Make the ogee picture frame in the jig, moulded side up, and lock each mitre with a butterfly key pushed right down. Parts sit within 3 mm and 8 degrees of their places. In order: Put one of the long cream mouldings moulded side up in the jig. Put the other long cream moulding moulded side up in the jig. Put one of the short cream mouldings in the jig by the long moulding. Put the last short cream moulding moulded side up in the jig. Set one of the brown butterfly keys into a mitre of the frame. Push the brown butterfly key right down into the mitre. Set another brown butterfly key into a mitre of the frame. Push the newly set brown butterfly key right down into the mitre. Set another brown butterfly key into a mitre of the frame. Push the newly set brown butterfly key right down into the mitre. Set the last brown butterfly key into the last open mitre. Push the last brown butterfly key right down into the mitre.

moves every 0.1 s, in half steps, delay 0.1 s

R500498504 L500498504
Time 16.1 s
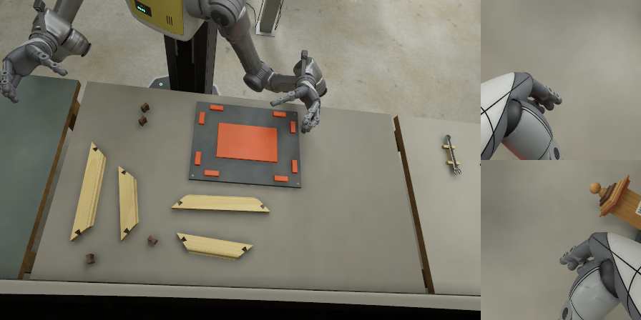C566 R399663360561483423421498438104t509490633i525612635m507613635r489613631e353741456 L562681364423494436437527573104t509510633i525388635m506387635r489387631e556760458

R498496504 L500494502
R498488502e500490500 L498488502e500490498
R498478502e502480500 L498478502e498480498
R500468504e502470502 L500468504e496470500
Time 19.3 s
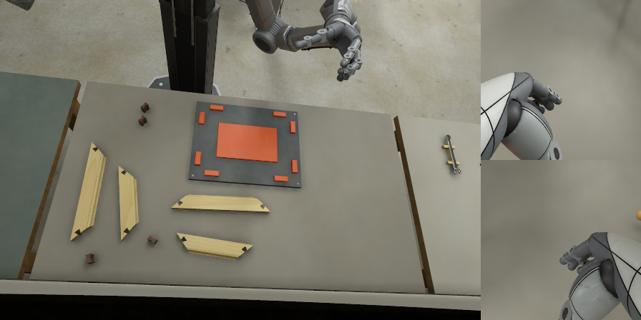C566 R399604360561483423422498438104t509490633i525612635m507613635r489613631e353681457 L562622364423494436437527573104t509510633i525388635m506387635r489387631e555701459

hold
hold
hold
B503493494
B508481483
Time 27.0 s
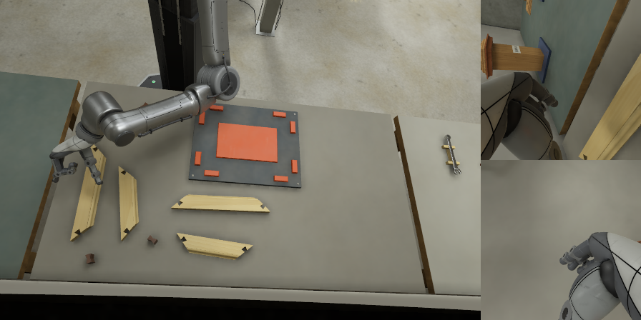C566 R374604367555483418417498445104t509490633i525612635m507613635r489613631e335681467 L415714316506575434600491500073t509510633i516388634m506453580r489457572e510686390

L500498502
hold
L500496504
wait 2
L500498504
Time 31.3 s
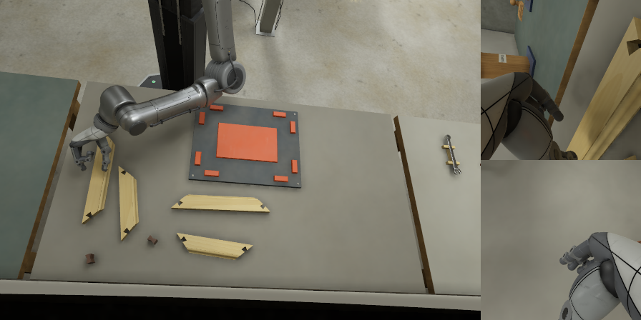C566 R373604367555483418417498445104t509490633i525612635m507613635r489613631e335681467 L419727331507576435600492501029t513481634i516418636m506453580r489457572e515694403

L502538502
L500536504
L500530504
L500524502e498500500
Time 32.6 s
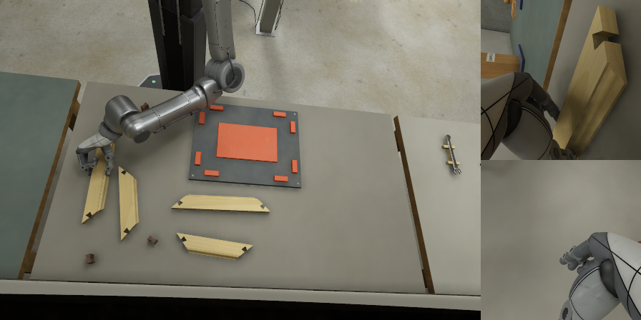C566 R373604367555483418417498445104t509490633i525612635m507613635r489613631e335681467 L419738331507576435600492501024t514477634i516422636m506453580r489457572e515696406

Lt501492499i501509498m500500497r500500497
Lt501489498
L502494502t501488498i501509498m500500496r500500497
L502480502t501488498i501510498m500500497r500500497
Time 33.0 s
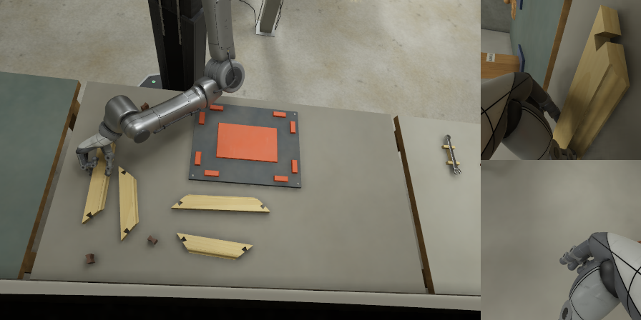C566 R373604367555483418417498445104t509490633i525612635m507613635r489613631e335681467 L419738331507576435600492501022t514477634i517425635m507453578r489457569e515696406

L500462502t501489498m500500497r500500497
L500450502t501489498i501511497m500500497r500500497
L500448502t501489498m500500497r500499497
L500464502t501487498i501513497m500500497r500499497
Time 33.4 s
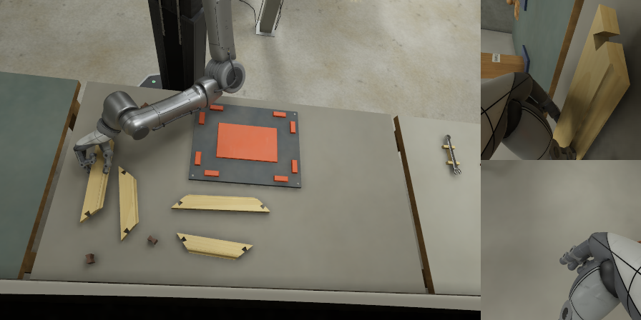C566 R373604367555483418417498445104t509490633i525612635m507613635r489613631e335681467 L420732331507576435600492500020t514475634i517426635m507453574r489457566e515695404

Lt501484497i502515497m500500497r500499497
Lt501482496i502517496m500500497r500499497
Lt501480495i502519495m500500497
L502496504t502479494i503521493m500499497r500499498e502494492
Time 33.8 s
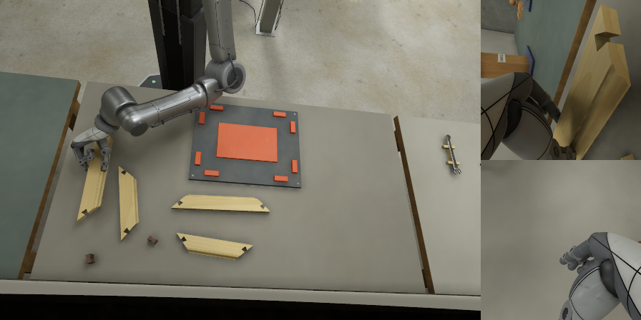C566 R373604367555483418417498445104t509490633i525612635m507613635r489613631e335681467 L420728331507576435600492500020t514475634i517426636m507453571r489455562e516695404

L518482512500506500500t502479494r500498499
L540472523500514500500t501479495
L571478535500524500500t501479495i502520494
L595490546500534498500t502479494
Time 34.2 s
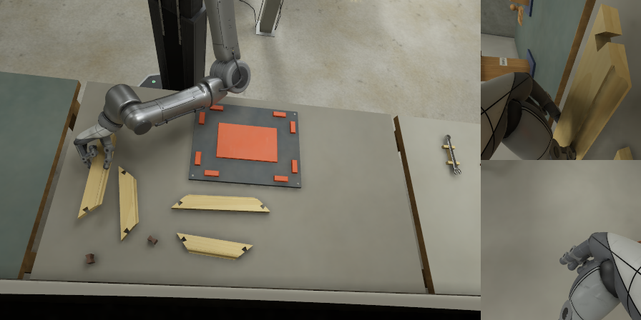C566 R373604367555483418417498445104t509490633i525612635m507613635r489613631e335681467 L423725333504576435600492496020t514475634i517426635m507452568r489453560e521692403

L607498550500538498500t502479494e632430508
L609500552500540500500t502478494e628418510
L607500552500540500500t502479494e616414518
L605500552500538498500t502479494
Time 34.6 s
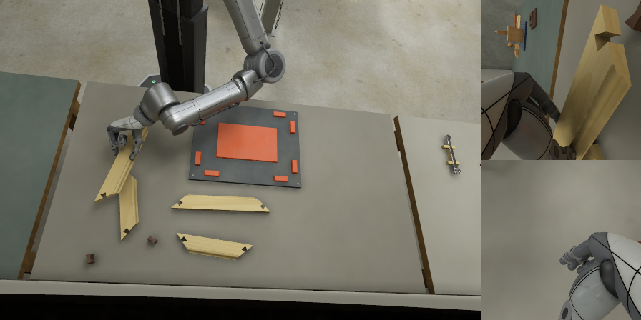C566 R374604367555483418417498445104t509490633i525612635m507613635r489613631e335681467 L443724343487575436595491470020t514475634i516426635m507452568r489453560e548679406

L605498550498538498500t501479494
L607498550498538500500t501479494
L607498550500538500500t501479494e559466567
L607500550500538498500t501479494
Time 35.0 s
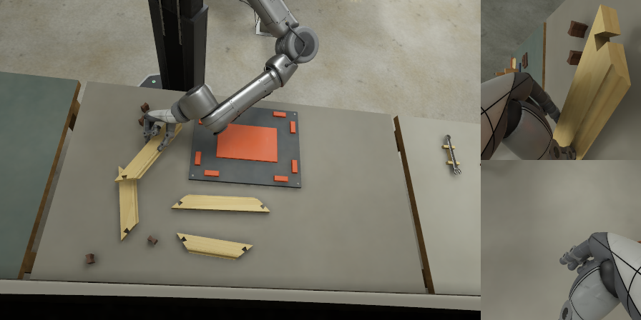C566 R374604367555483418417498445104t509490633i525612635m507613635r489613631e335681467 L465724354470575441583490445020t514475634i516426635m507452568r489453560e567664415

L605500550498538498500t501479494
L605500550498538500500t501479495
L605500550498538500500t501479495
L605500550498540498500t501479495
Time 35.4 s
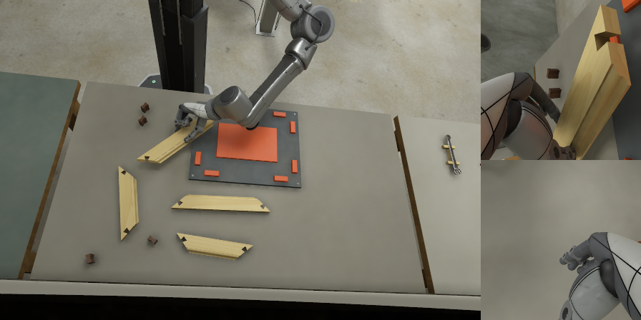C566 R374604367555483418417498445104t509490633i525612635m507613635r489613631e335681467 L486724364456575451565489425020t514475634i516427635m507452568r489453560e577657428

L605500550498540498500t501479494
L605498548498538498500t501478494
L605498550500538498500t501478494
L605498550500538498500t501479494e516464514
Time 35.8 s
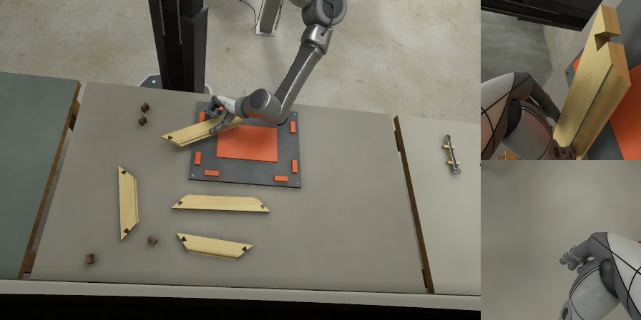C566 R374604367555483418417498445104t509490633i525612635m507613635r489613631e335681467 L508724375444574464541488410020t514475634i516427635m507452568r489453560e583648435

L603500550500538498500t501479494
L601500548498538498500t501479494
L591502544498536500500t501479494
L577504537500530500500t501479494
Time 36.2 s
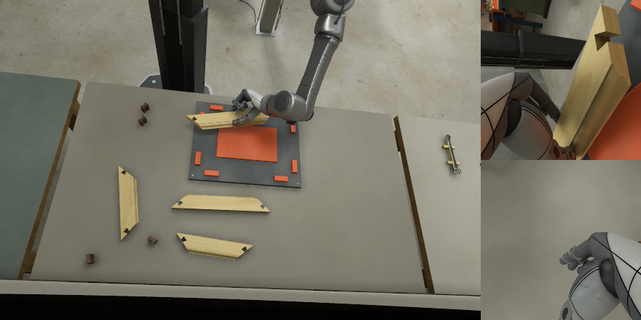C566 R374604367555483418417498445104t509490633i525612635m507613635r489613631e335681467 L529724385436574480516487402020t514475634i516427635m507452568r489453560e586640439

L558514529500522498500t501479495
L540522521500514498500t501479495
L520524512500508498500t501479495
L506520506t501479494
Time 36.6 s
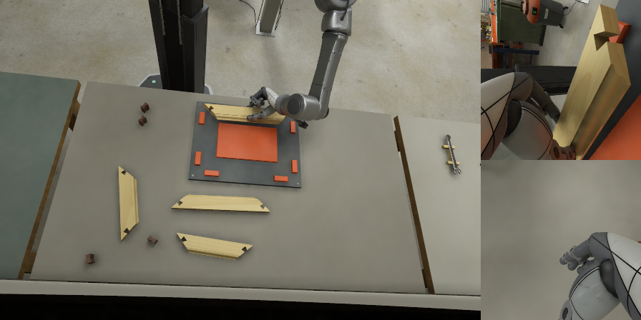C566 R374604367555483418417498445104t509490633i525612635m507613635r489613631e335681467 L542727391433574491499487401020t514475634i516427635m507452568r489453560e587638439

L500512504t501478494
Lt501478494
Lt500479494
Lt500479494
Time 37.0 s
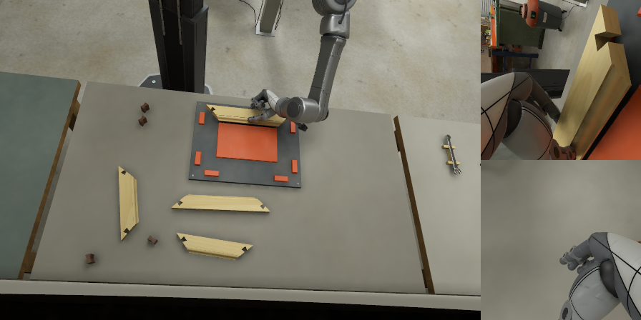C566 R374604367555483418417498445104t509490633i525612635m507613635r489613631e335681467 L542730392434575492498487401020t514475634i516427635m507452568r489453560e586640438

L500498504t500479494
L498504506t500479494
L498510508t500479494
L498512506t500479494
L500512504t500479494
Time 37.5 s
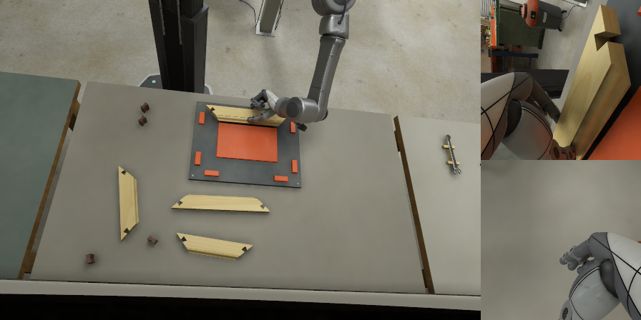C566 R374604367555483418417498445104t509490633i525612635m507613635r489613631e335681467 L542732392434575492498487401020t514475634i516427635m507452568r489453560e586640438

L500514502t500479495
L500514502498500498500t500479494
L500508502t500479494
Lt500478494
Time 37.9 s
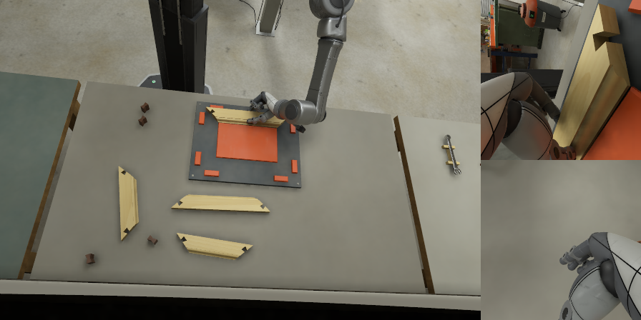C566 R374604367555483418417498445104t509490633i525612635m507613635r489613631e335681467 L542735392434575492498487401020t514475634i516427635m507452568r489453560e585643438

Lt500479495
Lt500479495
L498500504t500484496i502515496
Lt500494499i501505499
Lt500500499i500499500
Lt500501500
L500500502i500499500
Lt500500501i500499500
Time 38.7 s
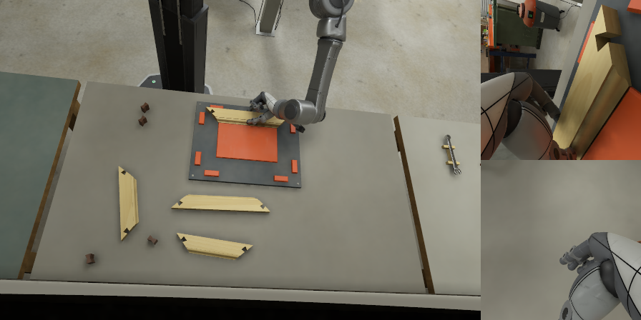C566 R374604367555483418417498445104t509490633i525612635m507613635r489613631e335681467 L542735393434575491497486401023t514477633i516425635m507452568r489453560e585643438

Lt500502500i500497500
Lt499503500i500496500
Lt499503499i500497500
Li500498500m500500501r500501501
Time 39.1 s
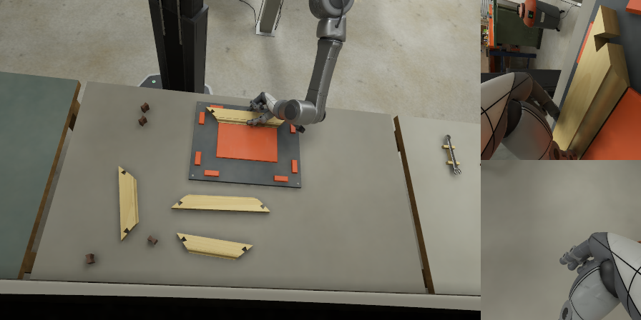C566 R374604367555483418417498445104t509490633i525612635m507613635r489613631e335681467 L542736393434575491498486401027t514480634i516421635m507452568r489453560e585643438

Lt500499500i500498500m500501505r500502505
Lm500501506
L498494502m500500506r500501506
L500472502m500500504r500501503
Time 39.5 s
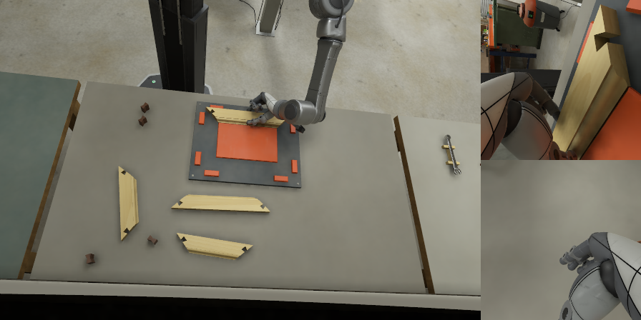C566 R374604367555483418417498445104t509490633i525612635m507613635r489613631e335681467 L542735393434575491498486401028t514480634i516419635m507453573r489455565e585643438

L500448502500498500500t500501500i500499500m500500504r500501503
L496442492500488500500m500501504r500501503
L490450482500474502500i500499500m500500504r500501503
L488470474500466502500r500500503
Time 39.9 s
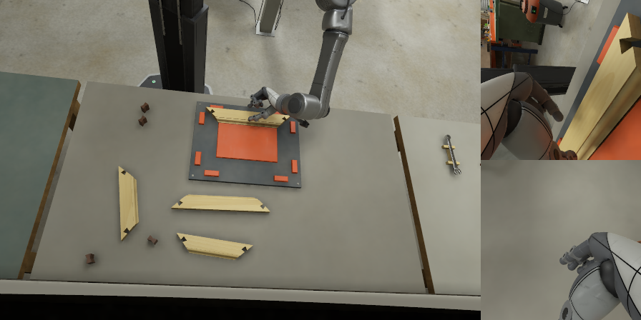C566 R374604367555483418417498445104t509490633i525612635m507613635r489613631e335681467 L542726391435575487503486401028t514480634i516418635m507453578r489456569e587637439

L488488472500462502500
L488496472500460500500m500500501r500500501
L488498472500460500500
L486498472500460502500
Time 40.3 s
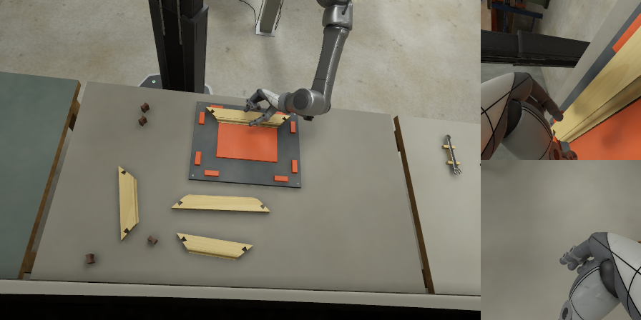C566 R374604367555483418417498445104t509490633i525612635m507613635r489613631e335681467 L540724384441575471531487406029t514480634i516418635m507453580r489456571e588637444

L486498472500462502500
L487496470500462500500
L487498470500460500500
L487498470500460500500
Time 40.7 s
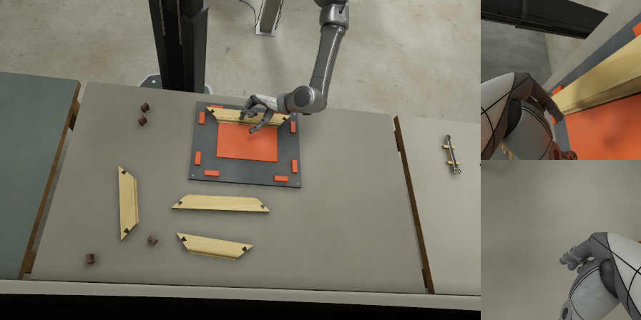C566 R374604367555483418417498445104t509490633i525612635m507613635r489613631e335681467 L537724376451575456556488418029t514480634i516418635m507453580r489457571e588640448

L486498472498462500500
L486498472498462502500e494522522
L487498470500460502500e494522520
L485496470500460500500
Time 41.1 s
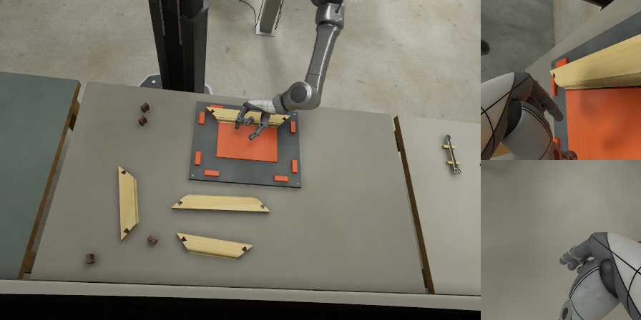C566 R374604367555483418417498445104t509490633i525612635m507613635r489613631e335681467 L535724369465575444577489437029t514480634i516418635m507453580r489457571e587643452

L485496470498462500500
L485498470498462500500
L485498470498462500500
L487496468500462502500
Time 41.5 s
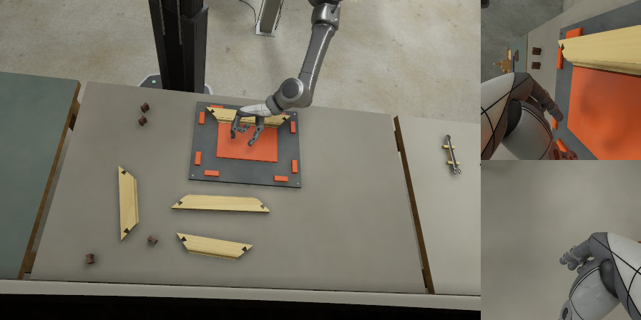C566 R374604367555483418417498445104t509490633i525612635m507613635r489613631e335681467 L533724361483575437591488461029t514480634i516418635m507453580r489457571e586646454

L485496470500462502500
L485498468498462500500
L485498468498462500500
L485498468500462500500
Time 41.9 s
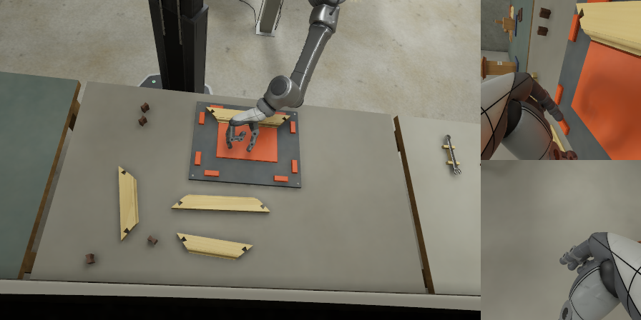C566 R374604367555483418417498445104t509490633i525612635m507613635r489613631e335681467 L531724354501575434599489488029t514480634i516418635m507453580r489457571e586645452

L483496468500460500500
L483496466500462500500
L481498466498462502500
L481498466498462502500
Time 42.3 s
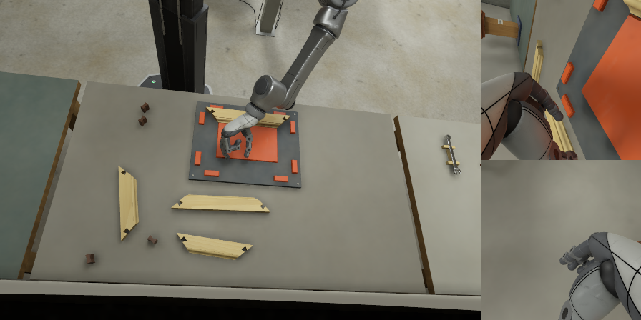C566 R374604367554483418416498445104t509490633i525612635m507613635r489613631e335681467 L528724346519576437598489517029t514480634i516418635m507453580r489457571e587634437

L487494466498462500500
L491494466500462500500
L491496468500460500500
L489498468500460500500
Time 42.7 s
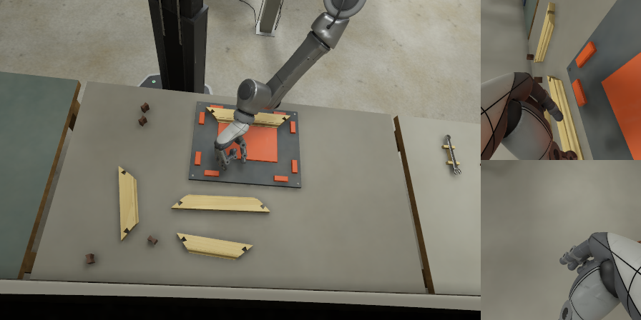C566 R373604367554483418417499445104t509490633i525612635m507613635r489613631e335681467 L526724338535576445589491544029t514480634i516418635m507453580r489457571e582621414

L487498466500462498500
L483498466500462500500
L483498466498462500500
L483498464498462500500
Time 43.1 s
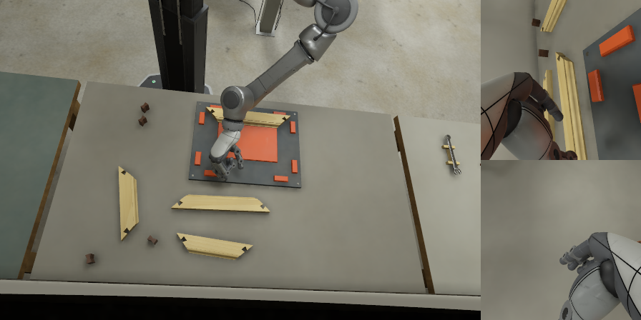C566 R374604367554483418417498445104t509490633i525612635m507613635r489613631e335681467 L524724331549576457573491567029t514480634i516418635m507453580r489457571e578627407

L483498464500462500500
L483498464500462500500
L483498464498462500500
L483498464498462500500
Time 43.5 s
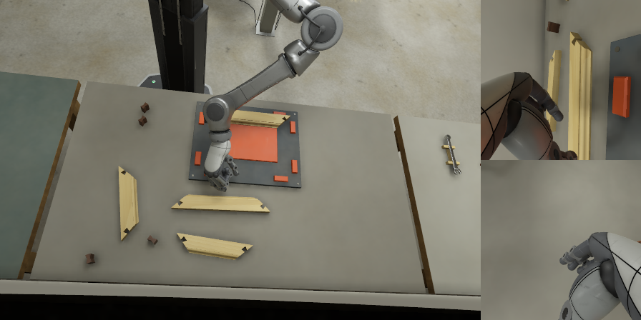C566 R374604367554483418417498445104t509490633i525612635m507613635r489613631e335681467 L522724323559576472552491585029t514480634i516418635m507453580r489457571e572638401

L483498462500460500500
L483498462500460500500e445552461
L483498462498462500500e443546461
L485500464498464500500
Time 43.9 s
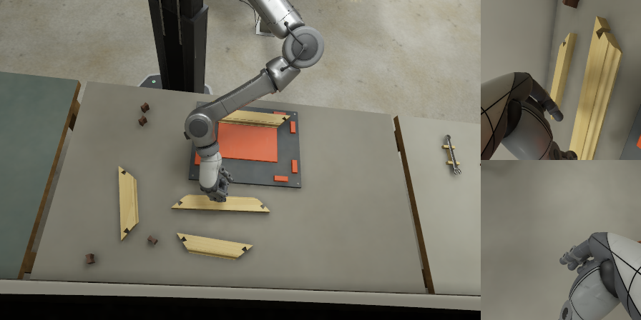C566 R374604367554483418417498445104t509490633i525612635m507613635r489613631e335681467 L520724316565576490525491596029t514480634i516418635m507453580r489457571e562649394

L487504468498466500500
L488514474498474500500
L490526482498482500500
L494530492500490500500
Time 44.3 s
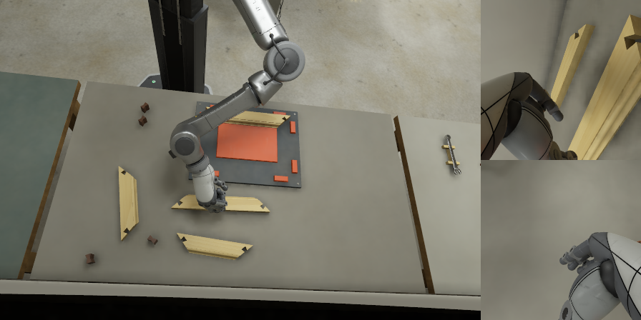C566 R374604367554483418417498445104t509490633i525612635m507613635r489613631e335681467 L518726310565576504503492600029t514480634i516418635m507453580r489457571e552657388

L498524500
L500512504
hold
hold
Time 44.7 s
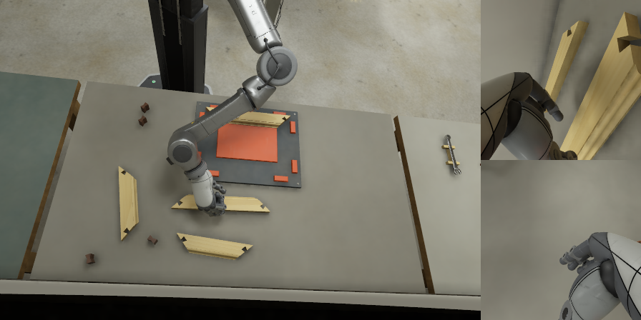C566 R374604367555483418417498445104t509490633i525612635m507613635r489613631e335681467 L518731309565575507500491600029t514480634i516418635m507453580r489457571e548661387

L498498502
L498500502
L498514502
L498528500
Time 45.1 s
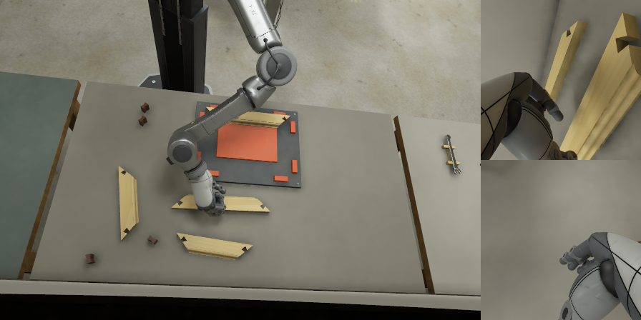C566 R374604367555483418417498445104t509490633i525612635m507613635r489613631e335681467 L517731309565576506500491600029t514480634i516418635m507453580r489457571e547661388

L500534502
L498528502
L500516504
hold
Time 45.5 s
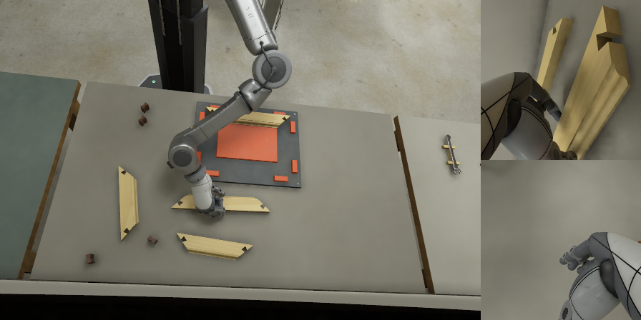C566 R374604367555483418417498445104t509490633i525612635m507613635r489613631e335681467 L517738309565575506500491600029t514480634i516418635m507453580r489457571e545665388

hold
Lt500499500i500501500
Lt501496500i500505500
hold
Li500505500
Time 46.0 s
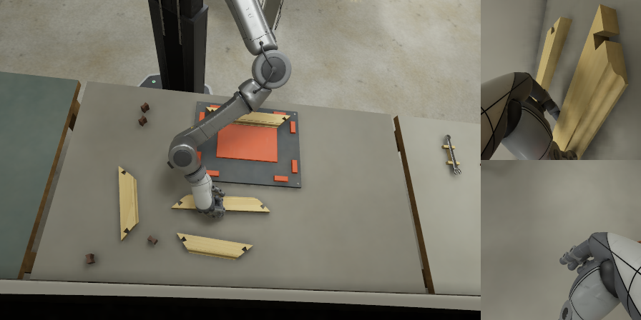C566 R374604367555483418417498445104t509490633i525612635m507613635r489613631e335681467 L517738309565576506500491600028t514480634i516419635m507453580r489457571e545665388

Lt501497500i500505500
Li500505500
Lt500501500i500501500
Lt500493499i501508498m500500499r500500499
Lt501485497i502515496m500500496r500500497
Lt502479495i503520494
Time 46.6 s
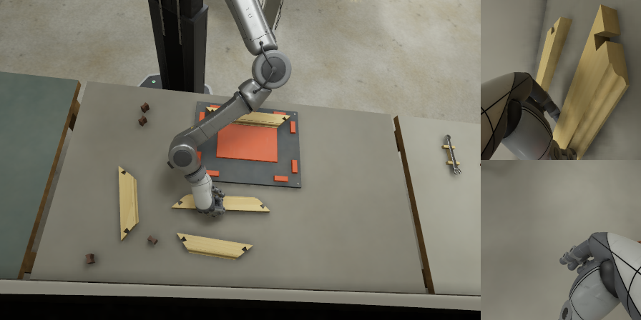C566 R374604367555483418417498445104t509490633i525612635m507613635r489613631e335681467 L517738309565576506500491600022t514477634i517425635m507453580r489457571e545665388

L498494502t501480495m500500497r500500497
L498480502t501479495i502520495m500500497r500500497
L500462502t502480496m500500497r500500497
L500448502t502480495m500500497r500500497e514474490
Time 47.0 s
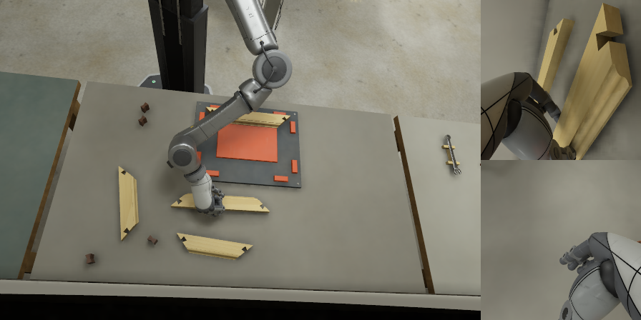C566 R374604367555483418417498445104t509490633i525612635m507613635r489613631e335681467 L517736309565576506500491600019t514475633i517426635m507453575r489456567e545664388

L500446504t501480495m500500497r500499497e514472490
L500464504t502480495m500500497r500499497
L500484502t501480495m500500497r500499497
Lt501480495m500500497
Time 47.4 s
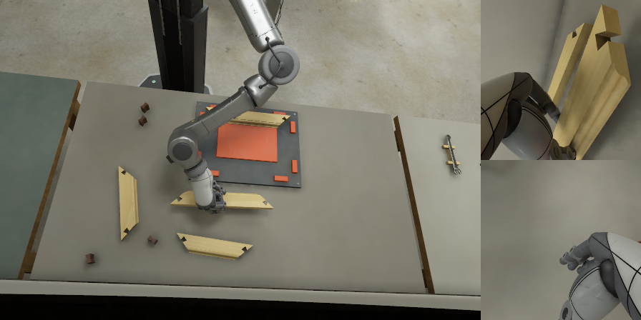C566 R374604367555483418417498445104t509490633i525612635m507613635r489613631e335681467 L518728309565576506501491600019t514475634i516426635m507453571r489456563e549659387

Lt501480495m500499497r500499498
L500494504t501480495
L508482518t501480495m500499499r500498499
L519470536t501480495
